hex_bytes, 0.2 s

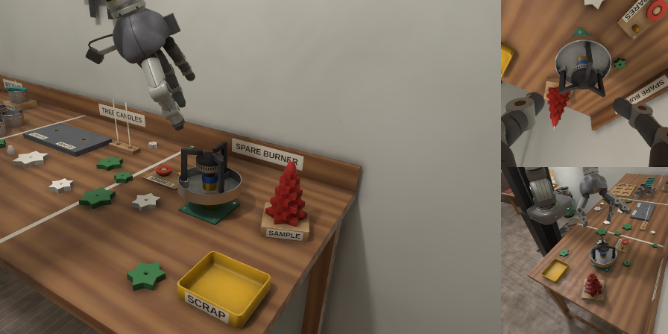R -132 198 676, 38 92 12, -13 -7 99, 85, tips 0 -62 176, 30 125 157, 0 46 178, -30 125 157. Camera 1239, 2 43 90, 100 -5 0

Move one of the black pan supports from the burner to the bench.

88087795884A77C8D89308008487FE8008008008007A3800800800800
